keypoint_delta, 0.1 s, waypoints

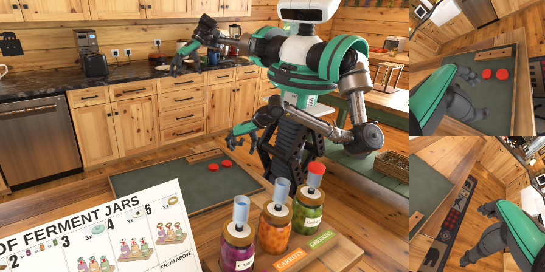R -69 276 1127, 0 100 1, -89 0 -46, 96, tips 15 -12 123, 21 106 124, 4 106 125, -13 107 122, -28 104 102. L 145 489 851, 1 100 1, 90 0 -44, 56, tips 15 -11 125, 23 -82 126, 6 -82 126, -10 -41 66, -21 -39 59. Base. Camera 1547, 0 46 89, 100 -1 0

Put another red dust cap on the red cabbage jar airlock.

R500500500500500500500500499t500500500 L480530540502500494498500506t500500500i501500500m500500500r500500500l500500500 B500500501
